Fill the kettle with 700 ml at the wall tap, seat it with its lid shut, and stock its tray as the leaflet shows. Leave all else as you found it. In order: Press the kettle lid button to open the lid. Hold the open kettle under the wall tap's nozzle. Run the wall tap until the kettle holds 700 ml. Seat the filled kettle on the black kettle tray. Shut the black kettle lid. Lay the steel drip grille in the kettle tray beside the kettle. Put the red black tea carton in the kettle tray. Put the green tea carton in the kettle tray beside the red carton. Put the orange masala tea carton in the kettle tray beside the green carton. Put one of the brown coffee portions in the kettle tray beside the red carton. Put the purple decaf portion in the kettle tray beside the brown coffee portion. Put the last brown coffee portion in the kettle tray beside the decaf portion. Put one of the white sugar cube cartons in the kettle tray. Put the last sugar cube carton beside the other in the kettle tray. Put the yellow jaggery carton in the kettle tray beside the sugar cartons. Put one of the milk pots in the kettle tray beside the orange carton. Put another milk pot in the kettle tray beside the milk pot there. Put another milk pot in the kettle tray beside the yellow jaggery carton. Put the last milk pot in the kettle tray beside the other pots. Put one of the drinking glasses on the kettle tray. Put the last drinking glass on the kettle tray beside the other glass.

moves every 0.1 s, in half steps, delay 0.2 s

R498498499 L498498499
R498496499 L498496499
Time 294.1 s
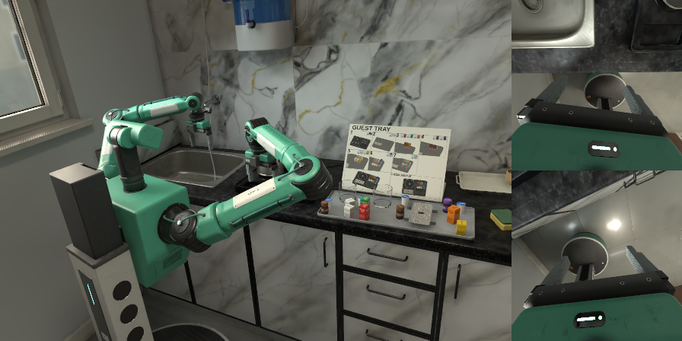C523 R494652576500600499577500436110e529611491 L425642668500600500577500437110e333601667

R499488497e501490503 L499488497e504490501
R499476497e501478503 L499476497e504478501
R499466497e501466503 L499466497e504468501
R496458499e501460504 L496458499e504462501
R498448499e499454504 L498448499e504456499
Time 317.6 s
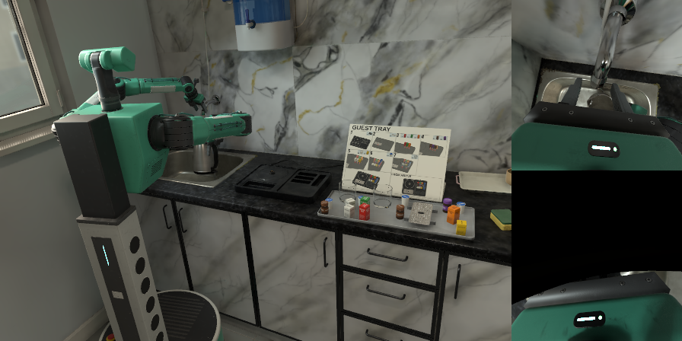C523 R417687766470594517570510571029e472619671 L408629796517582555587514453056e319572718

R484498528499500504500
R493496514
hold
hold
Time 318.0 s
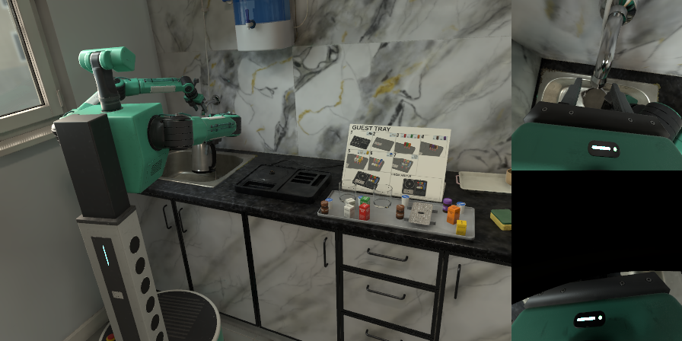C523 R414689774468594514569513571029e460620677 L408629797517582555587514453056e319572718

hold
hold
hold
R497492497502500501500
hold
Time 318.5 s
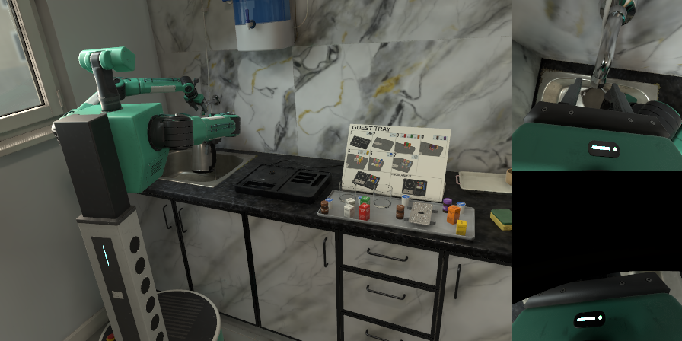C523 R414689774468594514569513571029e458620678 L408629796517582555587514453056e319572718

L496496494
hold
hold
hold
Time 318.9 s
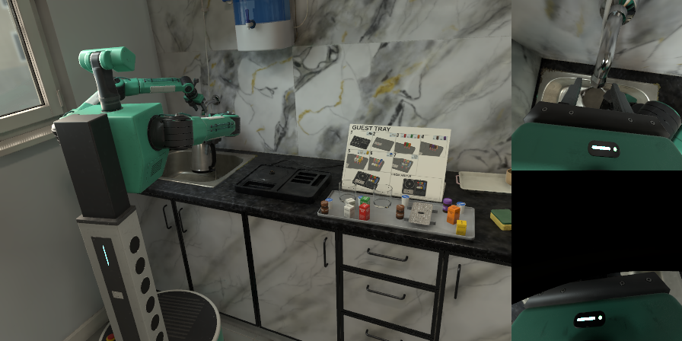C523 R414688774469594514569512571029e458620678 L408629796517582555587514453056e319572718

L499496496
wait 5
R499494496
hold
hold
hold
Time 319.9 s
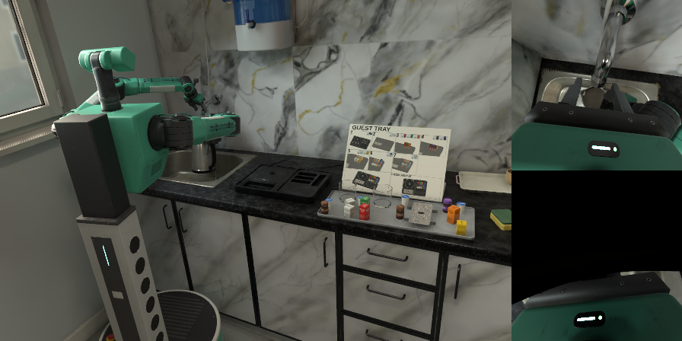C523 R414688774469594514569512571029e459620678 L408629796517582555587514453056e319572718

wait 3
R503494503 L499504502500500500494
R506496508 L502510507
R507496511 L506518513
R506496508 L507520515502500501500
R503494503 L506522513
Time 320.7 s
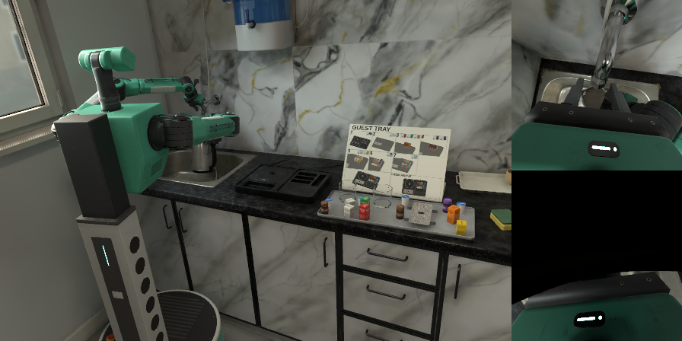C523 R414689775468594514569513571029e457620678 L408630797517582555587514452050e320573718

R501494498 L507518511
L505516510
L504514508
L502506505
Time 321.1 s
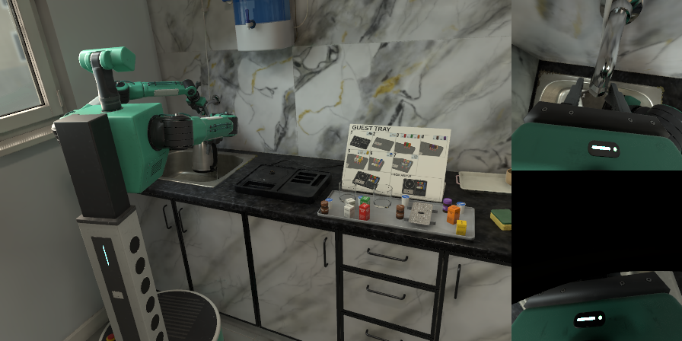C523 R415689777469594514569512571029e455621679 L410635801516582556587515453050e324578718

hold
hold
hold
L497498497500500500460
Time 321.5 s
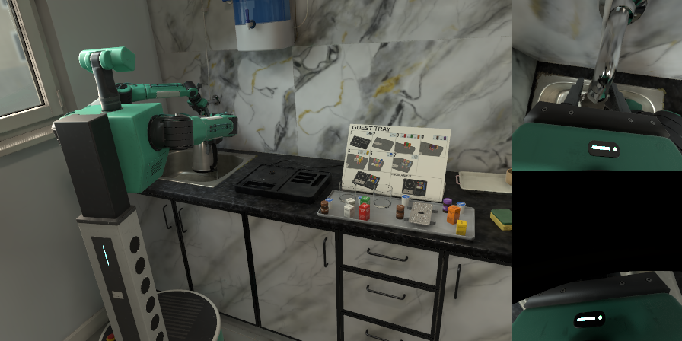C523 R415689777469594514569512571029e455621679 L411637803516581556587515453050e326580718

L497498497500500500460
L498498495500500500460
L495496496500500500467
hold
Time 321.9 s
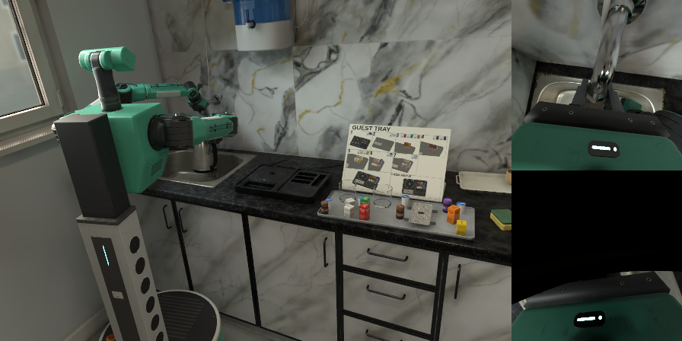C523 R415689776469594514569512571029e455621679 L411637802516582555587515452033e326580718

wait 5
L495496496498506499500
L497496497497512497500
L498496495494522494500
L498494495493528491500
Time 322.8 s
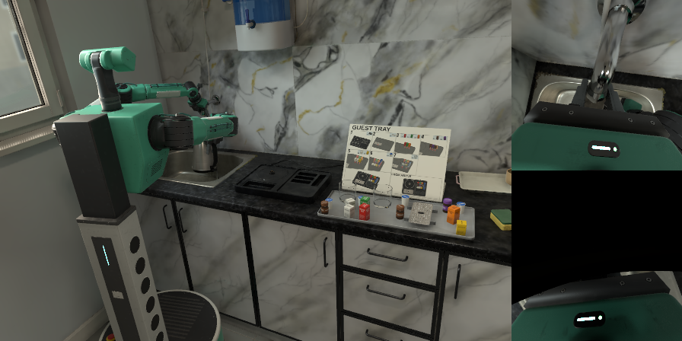C523 R415689776469594514569512571029e455621679 L411637802517582555586514451033e325580718

L498494495491532490500
L498494495491532490500
L498494495491532490500e498528506
L498494495491532490500
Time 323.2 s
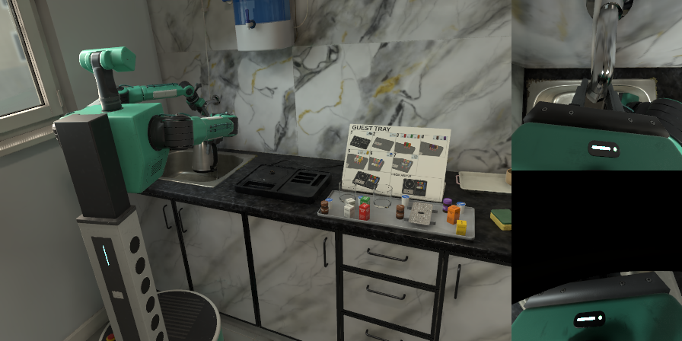C523 R415689777468594514569512571029e455621679 L412637802529583547578508438033e320584720

L498494495491532490500
L498492495491532490500
L498492495491532490500
L495492496491530490500
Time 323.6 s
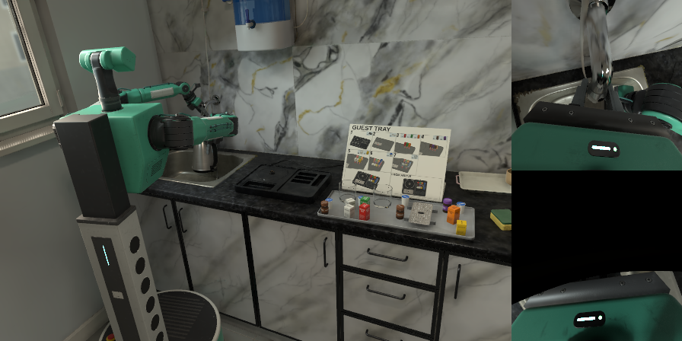C523 R415689776469594514569512571029e456621679 L413638801545584531560497420033e318589721

L495492496492524493500
L494492498496518494500
hold
R499494497
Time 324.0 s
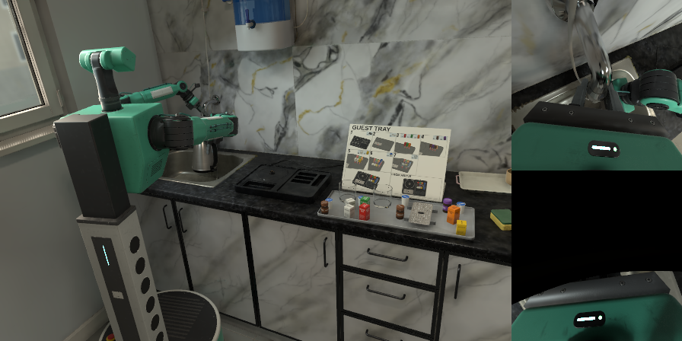C523 R415689776469594514569512571029e456621679 L413638800555582514542487410033e322594720

hold
hold
hold
hold
